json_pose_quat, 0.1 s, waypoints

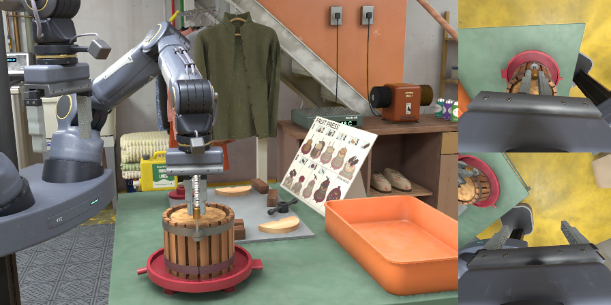R 380 -301 1154, 0 0 -100, 0 -100 0, 110. L 522 -89 977, 1 -1 -100, -92 -38 0, 14. Base. Camera 930 -1017 1314, -33 92 -22, 94 34 -2
{"right": {"position": [0.380, -0.301, 1.154], "rotation": [0.000, -1.000, 0.000, 0.001], "gripper": 0.110}, "left": {"position": [0.522, -0.089, 0.977], "rotation": [0.001, 0.832, -0.555, 0.005], "gripper": 0.014}, "base": [0.000, 0.000, 0.000]}

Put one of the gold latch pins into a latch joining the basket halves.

{"right": {"rotation": [0.000, -1.000, 0.000, 0.000]}, "left": {"position": [0.522, -0.088, 0.974], "rotation": [-0.002, 0.831, -0.557, 0.001], "gripper": 0.000}}
